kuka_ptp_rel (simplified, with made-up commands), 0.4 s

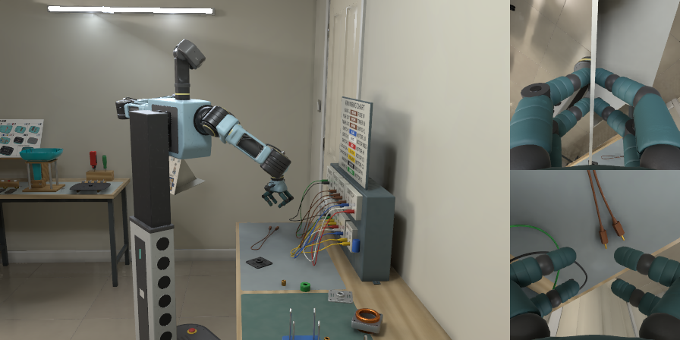R joints 41 46 -67 105 -127 81 128, 428 -180 117, 6 2 -100, -28 96 0, 31, tips 19 -23 109, 19 24 109, -19 24 109, -19 -24 109. L joints 91 111 -83 113 -87 112 2, 247 519 360, -25 0 -97, 97 0 -25, 0, tips 19 4 129, 19 -9 129, -19 -9 130, -19 3 129. Torso joints 844. Base. Camera -857 -1709 713, 59 78 -21, 80 -60 1

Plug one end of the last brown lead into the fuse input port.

R: PTP_REL {A1 -2.82, A2 -4.35, A3 -3.24, A4 -9.46, A5 -3.06, A6 -7.73, A7 -8.39}
L: PTP_REL {A1 0.01, A2 0.04, A3 0.01, A4 0.07, A5 0.01, A6 0.01, A7 0.03}
